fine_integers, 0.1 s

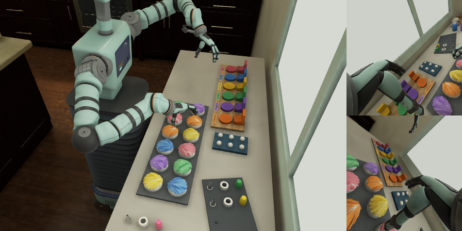R 419 -198 1018, 20 16 -97, 77 59 26, 81, tips 13 -15 101, 18 93 102, 3 93 103. L 473 84 1164, -2 -30 -95, -94 33 -9, 81, tips 13 15 101, 18 -82 105, 3 -82 105. Base. Camera 560 -1071 1811, -16 73 -66, 98 21 -1
41894,-19790,101841,13319,27021,3574,8060,1318,-1506,10095,1763,9270,10211,335,9309,10288,47304,8401,116374,16783,-23982,3560,8060,1257,1487,10115,1765,-8199,10523,340,-8235,10503,0,0,0

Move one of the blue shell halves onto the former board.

39132,-22090,99819,13080,27506,2570,8060,1270,-1804,9897,1765,9085,10255,332,9261,10302,48691,6513,114620,13946,-24268,5346,6772,1255,632,10415,1766,-7132,10518,340,-7034,10503,-3,-2,1
